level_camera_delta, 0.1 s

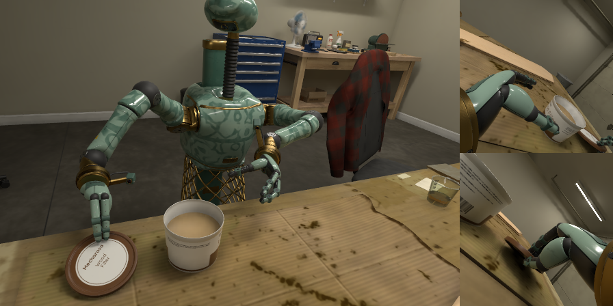R -198 383 400, 27 70 -66, 27 -71 -65, 7, tips 13 21 105, 17 40 104, 4 42 105. L 65 322 510, -75 17 -64, -65 0 76, 81, tips 12 10 103, 18 -89 104, 3 -89 105. Camera 433, 4 44 90, 100 -9 0

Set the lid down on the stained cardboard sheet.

R498518505504500501493t500522493i500492497m499494498 L500500500500500500500t500500500i500500500m500500500
